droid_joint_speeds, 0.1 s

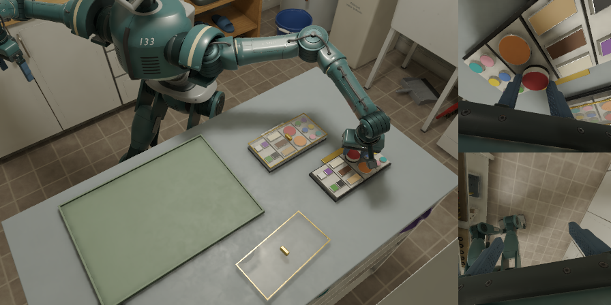R joints 49 82 -21 125 -78 116 -137, 310 -367 170, 0 0 -100, 0 -100 0, 110. L joints 70 123 -93 72 96 -89 -35, 7 729 45, -28 -8 -96, 29 -96 0, 43. Torso joints 338. Base. Camera 812 702 958, -54 -28 -79, -47 88 0

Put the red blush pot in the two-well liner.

[0.00, -0.01, 0.00, 0.00, 0.00, 0.01, 0.00, 0.00, 0.03, -0.03, -0.08, -0.02, 0.01, 0.06, 0.00, 0.69, 0.000, 0.000, 0.000, 0.00]
